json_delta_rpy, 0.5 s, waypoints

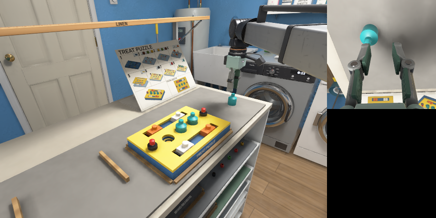R 666 -574 106, 0 1 -100, 0 100 1, 34. Camera 355 143 387, 64 -61 -46, -71 -71 -4

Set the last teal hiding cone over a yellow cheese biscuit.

{"arm": {"position": {"x": -0.6, "y": -28.3, "z": -9.8}, "rotation": {"roll": -0.3, "pitch": 0.0, "yaw": 0.0}}}
